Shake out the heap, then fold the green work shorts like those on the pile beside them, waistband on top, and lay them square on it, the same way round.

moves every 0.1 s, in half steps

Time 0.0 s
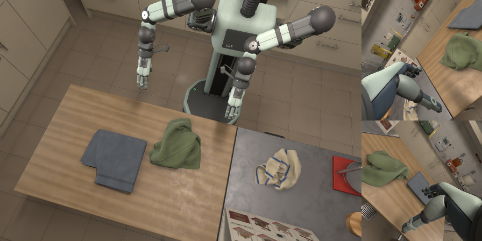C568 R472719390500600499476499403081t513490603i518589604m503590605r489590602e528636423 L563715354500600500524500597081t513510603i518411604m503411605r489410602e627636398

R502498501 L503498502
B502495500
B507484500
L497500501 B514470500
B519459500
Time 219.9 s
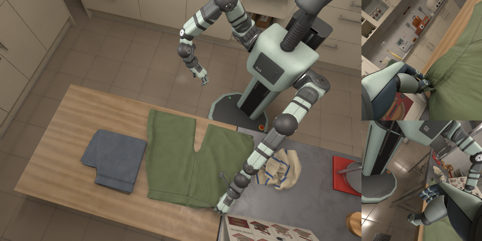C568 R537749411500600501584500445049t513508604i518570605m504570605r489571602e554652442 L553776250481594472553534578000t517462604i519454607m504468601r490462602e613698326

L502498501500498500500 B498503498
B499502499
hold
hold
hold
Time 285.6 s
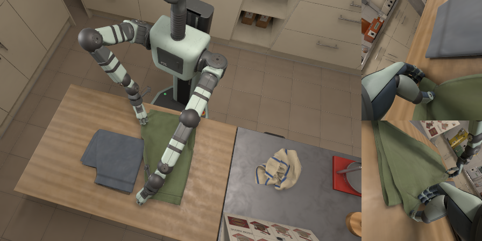C568 R461782367500600500534500406032t513517604i517562605m503562605r490562602e419674407 L467783267508599507575489565042t513488604i518434605m503434605r490433602e519711338

L502496504
hold
hold
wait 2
L501500505
R499502502t500501500r500499500 Lt500499500r500501500
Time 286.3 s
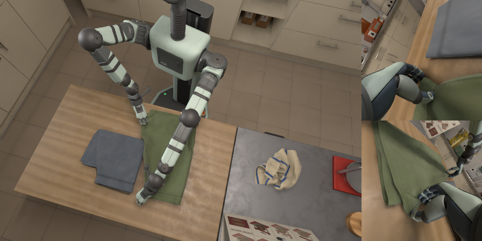C568 R461782367500600500534500406032t513517604i518561605m503562605r490562602e419674407 L467783267508599507575489566042t513488604i518434605m503434605r490433602e519711338

Rt500503500i500499500m500499500r500496500 L502500504i500501500m500501500r500504500
Rt501514497i499493499m500496499r500495500 Lt501489499i500506500m500503500r500506500
R502502501t502523493i499487497m500493498r500495500 Lt500498500i500502500m500502500r500502500
Rt502524492i499485496m500492498r500496500 Lt500494500i500503500m500502500r500502500
Rt501512496i500491498r500496500 L501500505t499502500i500499500r500499500
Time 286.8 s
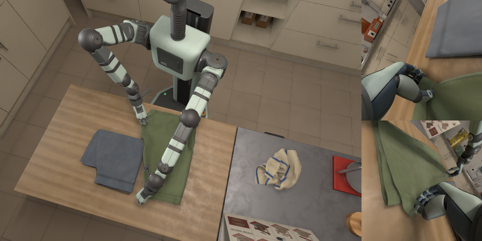C568 R461783367500600500534500406004t514537599i517551603m503555604r490556602e419674407 L467783267508599507575489566035t513484604i518437605m503436605r490437602e519711338

R501500503t498485505i501507503m500503502r500501500 Lr500501500
R501502503i501506502m500503502 L502502504t500498500i500503500m500504500r500503500
Rt498484505i500507502 Lt501489498i500506499m500503499r500505500
Rt500494501i500506501m500502501 Lt502473492i500515497m500507498
Ri500506501 Lt504462484i499521494m500510497r500504500
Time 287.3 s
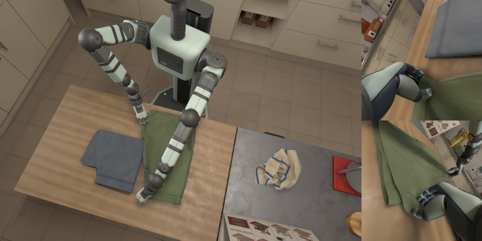C568 R461783367500600500534500406020t512522605i517554605m503556605r490557602e418674407 L467783267508599507575489566020t513475603i518444604m503440604r490441602e519711338

L501502503t503472488i499516495m500509498r500504500
Ri501506501 Lt501492497i500507498r500505500
Ri501506502m500502501 Lt500500501i501505499m500502501r500505500
L502500504t500504503i501504500m500501501r500505500
R500502500 L502502504t499506503i500502500
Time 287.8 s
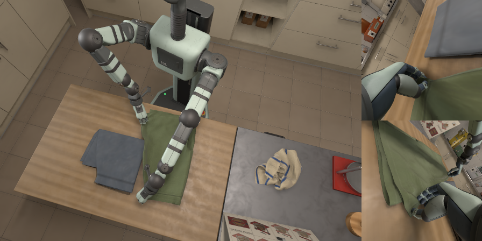C568 R461783367500600500534500406021t513522604i518556605m503557605r490557602e418674407 L467783267508599507575489566001t514461599i518449604m503447604r490448603e519712338

R500502500 Lt499506503r500503500
Ri500505501 Lt499506503i500500501m500500501r500503500
Ri500505501 L502504504t500506503i500499501
Lt500505502
R500500500i500502500m500499500r500499500 Lr500501500
R500502500t500501501i500499500r500497500 Lt500504501r500499500
Rt501511498i500491498m500496499r500494500 L504504505t500506501i500496500m500498500r500496500
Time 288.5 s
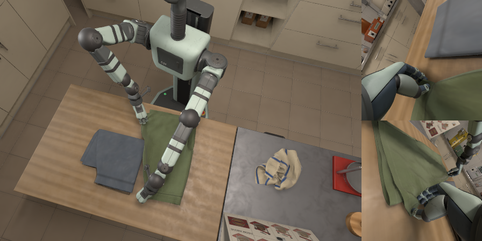C568 R461783367500600500534500406022t513522604i518557606m503557606r490556602e418674407 L467783267507599507575490566007t513468603i518450605m503448605r490452603e519712338

Rt502522492i499485495m500493497 Lt500509502i500494501m500496501r500492500
Rt503526489i499483494m500491497r500495500 L504504505500500500500i500494501r500493500
Rt501514494i499491497m500494498r500496500 Lt499509501i500494501m500496501
Rt500505499i500495499m500499501 L504504505t499508501
R501502503t500501500i500496499r500498500 L502502504t499507500i500495501
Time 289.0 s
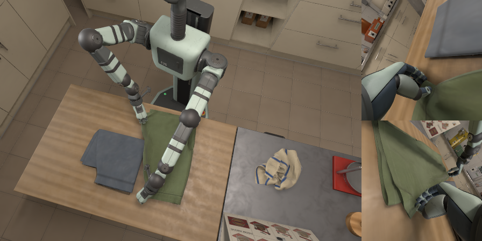C568 R461783367500600500534500406000t514536601i517548604m503548603r490548602e418675407 L467783267507599507575490565018t513476604i517446605m503445605r490444603e520711338

Rt500499501i500497500r500497500 Lt500506500i500495501m500497500
Rt499497501i500498500m500501501 L502504504
Rt499497502 Lt500502500m500499500r500502500
Rt499497501i500500501m500501501r500500499 Lt500496500i500502500m500504500r500503500
R500504500t500496502i500502501m500502501r500503500
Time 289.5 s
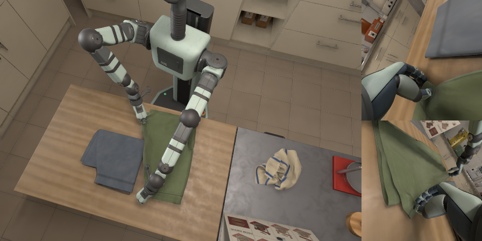C568 R461783367500600500534500406003t513532603i517547605m503549604r490546602e418675407 L467783267507600507575490565021t513479604i517445605m503445605r490446603e520712338

Rt500495501i500504501r500506500 Lt500496500m500504500
R501502503t500495501r500506500 Lt500499500i501500500m500499500r500502500
Ri501506501m500503501 Lt501489497i500506498m500503499r500504500
Rt500496501i501506501m500503501 Lt502477492i500512496m500506498
Ri501506501m500503501 Lt504471487i499517494m500509497
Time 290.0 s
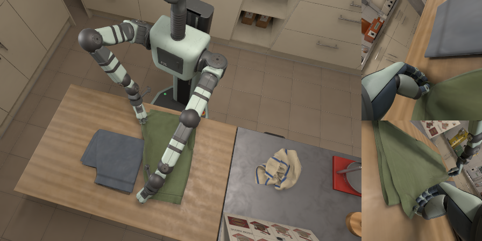C568 R461783367500600500534500406009t513529604i518549604m504550605r490552602e418675407 L467784267507599507575490565002t513465601i518452603m503450604r490450603e519712338

Rt500496501 Lt503478490r500502500
Rt500496501i500506501m500503501 Lt502485494i499510497r500503500
Ri500505502 Lt501490496i499508498m500503499
R500500500t500497501i500505502 L502502504t501494498i500506499m500503500r500503499
R500502500t500498501i500505502 Lt501496499i500505499r500503499
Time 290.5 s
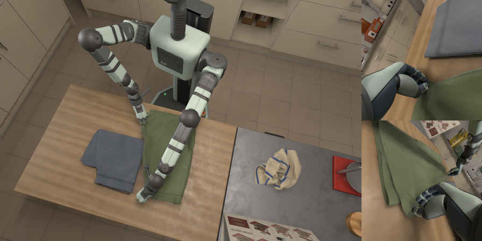C568 R461783367500600500534500406014t512526605i518552605m504552605r489552602e418674407 L467783267507599507575490565001t513465602i517452604m503452604r490454602e519712338

Rt500503500i500499500m500497500r500497500 Lt501492497i500508498m501504500
R500502500t501505499i500498500m500499500r500495500 Lt501492497i500507498r500503500
Rt502520493i499489497m500495498r500494500 Lt501493498i500506498
Rt504531485i499482493m500491496
Rt506536476i499478488m500488494 Lt502481492i499512495m500506497
Rt505533477i499478488r500498500 Lt504469481i498520490m500510495
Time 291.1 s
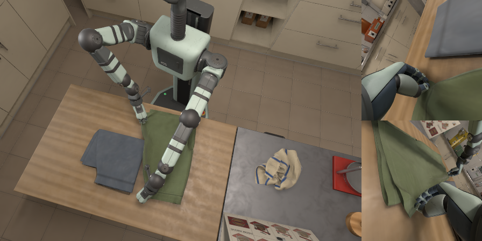C568 R461783367500600500534500406000t514537602i517547604m503546603r489546602e418675407 L467783267507599507575490566000t513465603i518453605m504454605r490457602e520712338

Rm501491496 Lt506466477i498523488m500512494r500501500
R501502503i499477488r500498500 Lt506466476i498524487
Rr500498500 Lr500502500
Rt506530478i498475487m500496498 Li497524487m503509496r500502500
Lt507467477i498525487
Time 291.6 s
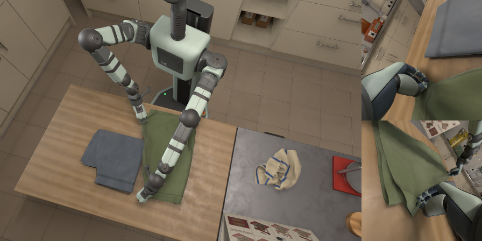C568 R461783367500600500534500406000t513540601i518549605m504540601r489543602e418675407 L467783267507599507575490565000t512462602i518454605m502458603r490459602e520712338

Rr500499500 Lm502510495
Rt506530478i498474487 Lt506467476r500501500
Rm501497499r500499500 Lt507466476i498525486
Rt506530478 Lm501510495r500502500
Ri498473486m500496499r500499500
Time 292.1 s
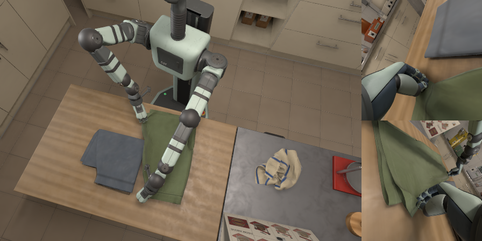C568 R461783367500600500534500406000t513541601i518549605m504539601r489542602e418675407 L467783267507599507575490565000t512462602i518454605m503459604r490460602e520712338

Li498526486
R503492502500498500500m500496498 L505496503499500502500m501510494
R505476503501494498500t506531477r500499500 L508484502496500502500
R508464507502490497500t506530478i498472486 L511476502495500504500t507466475r500501500
R508460510502490497500 L511468502494500506500i497525485
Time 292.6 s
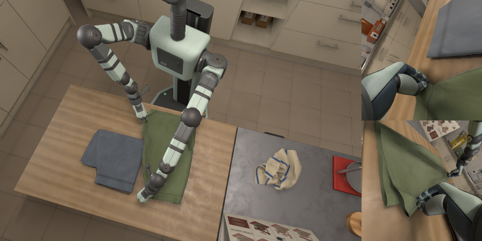C568 R462779368501600501538500408000t512543600i518550606m504538601r489541602e418671410 L468781267505600505575492565000t511461602i518456605m502459604r490461602e521706337

R508460507499492497500 L510468503494500506500t508466476m502511494
R508460507499492497500i497471485m500496498 L508470502495500504500
R508462507502490497500 L506470501495500504500
R506462506502490497500r500499500 L506470501495500504500i496526485
R504472505501494498500t507529478 L508480502498500503500
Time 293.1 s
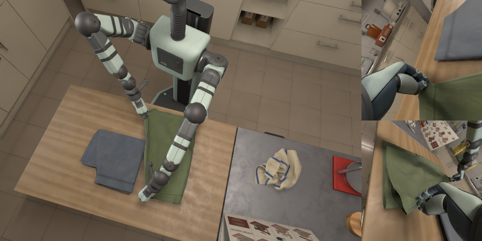C568 R464768369504600502546500411000t512544600i519550606m503538601r489541602e418664419 L469773267501600501576499566000t513460602i519455605m504458605r490462602e524697338

L505490503499500502500m500513492
Ri496470484m501496498 Lt507466475
hold
hold
L501498503i496527485
hold
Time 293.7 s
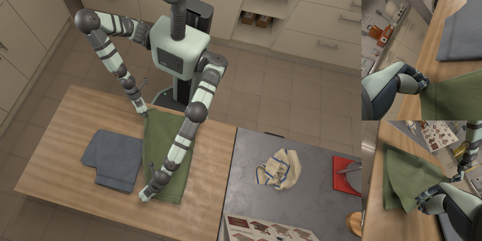C568 R464767370504600502547500412000t512545600i519550606m503537601r489540602e418663420 L470772266500600500576500566000t512460602i519456606m504458605r490462602e525696338

hold
hold
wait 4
R517464499502494497500 L507478500498502503500
R534428495504486493500 L515458495494504506500
R541416494504484493500 L519448495494504506500
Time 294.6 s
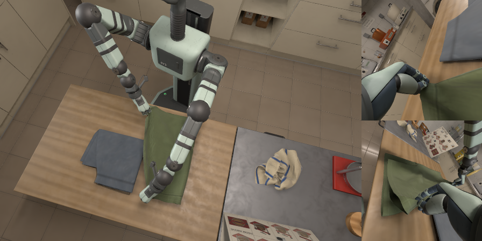C568 R469757369507600505553500415000t512545600i520550606m503537601r489540602e420659423 L472766265498600498577503564000t512460602i519456606m504458605r490462602e527692338

R543418495504484493500 L519448495494504506500
R541422494502486492500 L518452494496504507500
R540424492504486493500 L520456494496504507500
R543430491507484492500 L525460494495506504500
R550436491507482492500 L529458492495506504500t507465474
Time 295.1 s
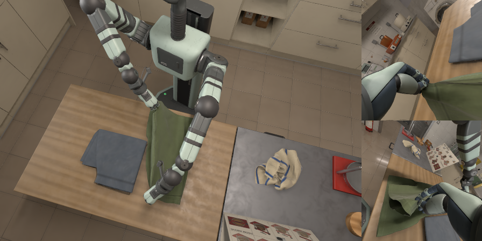C568 R481736366512599511565500424000t512546600i520550606m503537601r489540602e425652431 L477754263492599494579510560000t512460602i519456606m504458605r490462602e534685338

R553440490505482491500 L533460492498506503500
R554442488507482492500 L535464493498506503500
R554442488508482491500t507527479r500499500 L535462493497506505500
R550448491507484492500 L532466494498506503500
R531468495503490495500 L518478497
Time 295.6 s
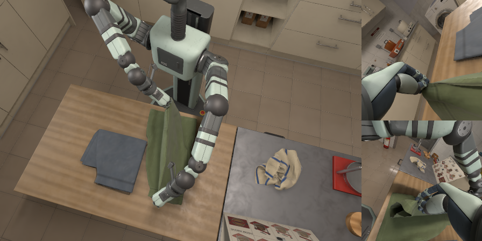C568 R495722363516597519576500435000t512546599i520550606m503537601r489539602e430651426 L486745260488599492582514556000t512460602i519456606m504458605r490462602e542682338

R509490501
Ri496469484
R497498505
L500498504
Rt507527479m501497499
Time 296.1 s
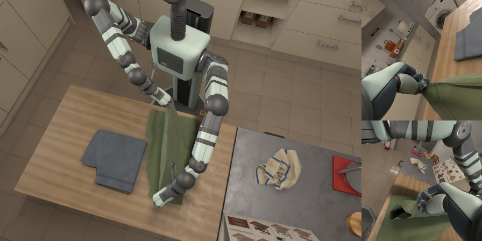C568 R495721363517597520577500436000t512546600i519550607m503536600r489539602e430651426 L486745260489599492582514555000t512460602i519456606m504458605r490462602e542682338

hold
Ri496469484
hold
hold
Rt507528478
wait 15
Le508508495
